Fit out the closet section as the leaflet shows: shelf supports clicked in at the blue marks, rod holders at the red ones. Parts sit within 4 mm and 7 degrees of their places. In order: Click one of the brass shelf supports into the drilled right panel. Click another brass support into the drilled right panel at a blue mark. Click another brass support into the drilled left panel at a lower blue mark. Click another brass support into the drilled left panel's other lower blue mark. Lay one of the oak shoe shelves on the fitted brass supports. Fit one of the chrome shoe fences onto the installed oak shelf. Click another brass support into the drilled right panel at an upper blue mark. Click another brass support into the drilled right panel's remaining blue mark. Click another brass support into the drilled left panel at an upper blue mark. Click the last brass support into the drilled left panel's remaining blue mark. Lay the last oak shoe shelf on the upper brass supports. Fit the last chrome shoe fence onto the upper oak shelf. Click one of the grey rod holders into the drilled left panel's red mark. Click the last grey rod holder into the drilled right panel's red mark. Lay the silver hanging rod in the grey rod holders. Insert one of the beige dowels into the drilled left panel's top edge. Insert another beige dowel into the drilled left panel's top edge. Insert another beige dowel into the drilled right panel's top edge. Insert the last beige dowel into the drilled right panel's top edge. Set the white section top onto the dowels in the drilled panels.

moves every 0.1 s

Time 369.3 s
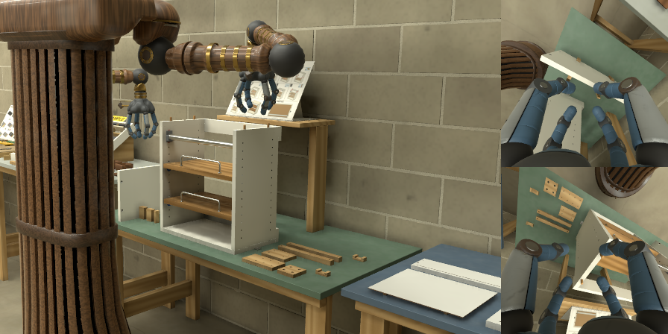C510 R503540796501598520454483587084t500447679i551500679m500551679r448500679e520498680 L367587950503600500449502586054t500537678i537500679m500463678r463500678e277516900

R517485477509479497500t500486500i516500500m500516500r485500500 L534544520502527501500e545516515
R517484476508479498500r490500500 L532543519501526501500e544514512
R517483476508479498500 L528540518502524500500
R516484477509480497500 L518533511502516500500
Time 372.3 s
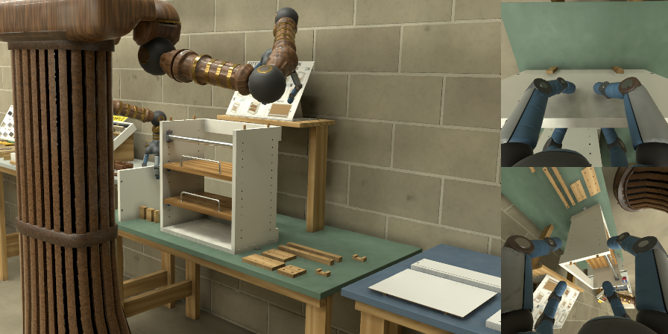C510 R518526777488590542411471536120t500430679i570500679m500570679r431500679e506515660 L386639961500600499499501600054t500537678i537500679m500463678r463500678e305538902

L499527500e513513497
L499524499
L499519499
L499511499
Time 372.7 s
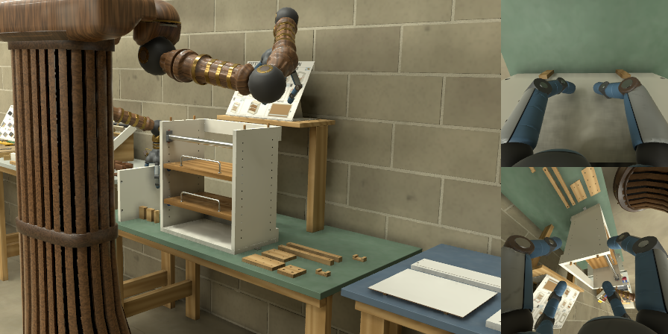C510 R518526777488590542411471536120t500430679i570500679m500570679r431500679e506515660 L386650961500600499499501600054t500537678i537500679m500463678r463500678e309543901

hold
hold
hold
Lt500498500i498500500m500502500r502500500
Lt500496500i496500500m500504500r504500500
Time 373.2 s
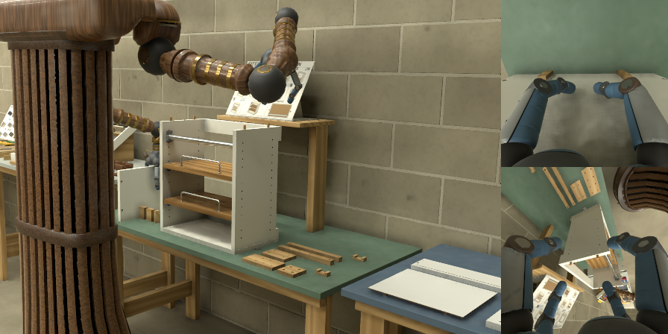C510 R518526777488590542411471536120t500430679i570500679m500570679r431500679e506515660 L386651961500600500499500600053t500536678i537500679m500463678r463500678e309543900

Li496500500
Lt500496500i495500500m500504500r504500500
Lt500496500i495500500m500504500r504500500
Lt500496500i495500500m500504500r504500500
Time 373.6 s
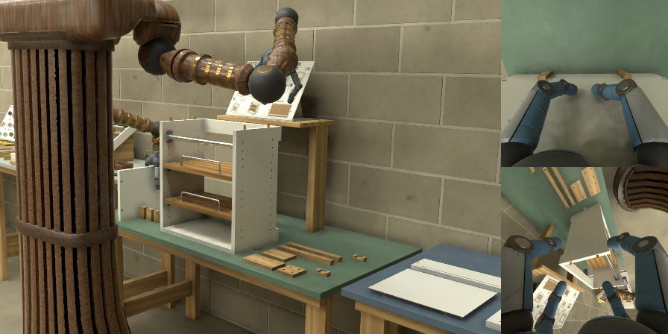C510 R518526777488590542411471536120t500430679i570500679m500570679r431500679e506515660 L386651961500600500499500600043t500531678i531500679m500468679r468500679e309543900

Lt500496500i495500500m500504500r504500500
Lt500496500i495500500m500504500r504500500
Lt500496500i495500500m500504500r504500500
Lt500496500i495500500m500504500r505500500
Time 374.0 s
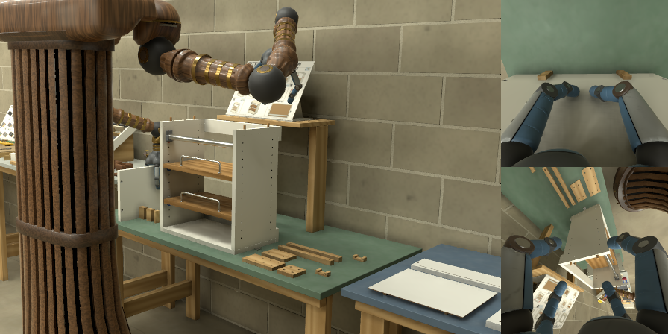C510 R518526777488590542411471536120t500430679i570500679m500570679r431500679e506515660 L386651961500600500499500600035t500527679i526500679m500472679r472500679e309543901

Lt500501500i500500499m500505500r505500500
Li501500499m501500500r505500500
Lt500491496i485500493m501512494r512501494
Lt500482491i474500487m501522487r521501487
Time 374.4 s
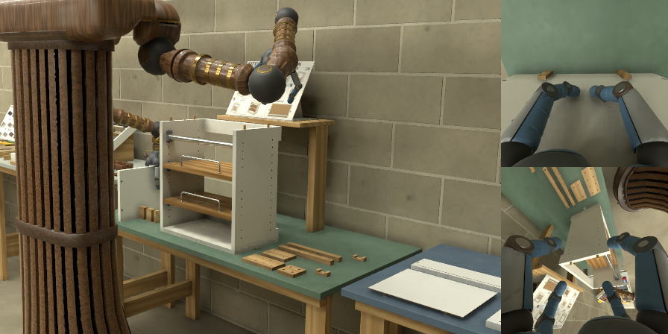C510 R518526777488590542411471536120t500430679i570500679m500570679r431500679e506515660 L386651961500600500499500600030t500526678i524501678m500476678r477499679e309543901

Lt500481490i473499485m501524486r523501486
Li479495488r521504487
Lt500482490i480493488m506523486r523507486
Lt500480488i477492485m507526483r526508483
Lt500478486i474491482m508529480r529509480
Lm505507500
Lm505511495
